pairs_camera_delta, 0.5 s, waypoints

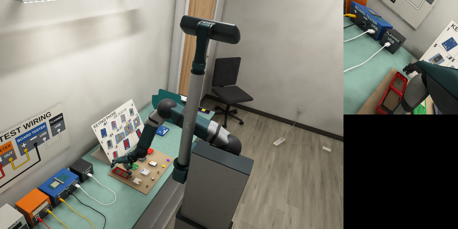R -316 356 1454, -16 86 48, -88 -35 33, 96, tips 15 -23 117, 21 117 118, 4 117 119. Base. Camera 1150, 9 -83 -55

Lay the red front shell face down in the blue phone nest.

position x=-1 y=+7 z=+4 rotation rx=+0.0 ry=+0.0 rz=+0.1 thumb thumb_x=-1 thumb_y=+0 thumb_z=+0 index index_x=+0 index_y=-2 index_z=+1 middle middle_x=+0 middle_y=-1 middle_z=+1 | base forward=+0 left=+0 turn_left=+0.0
